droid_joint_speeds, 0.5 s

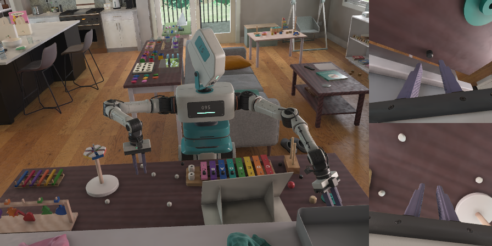R joints 116 65 -109 103 -79 92 26, 440 -350 889, 0 0 -100, 19 -98 0, 29. L joints 91 39 -110 38 85 -56 -136, 699 536 799, 39 31 -86, -63 78 0, 41. Torso joints 248. Base. Camera 1806 -52 1830, -89 -4 -45, -1 100 -7

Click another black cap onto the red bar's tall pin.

[0.00, 0.00, 0.00, 0.00, 0.00, 0.00, 0.00, 0.77, -0.13, -0.04, 0.03, -0.08, -0.01, 0.09, 0.00, 0.68, 0.000, 0.000, 0.000, 0.000]
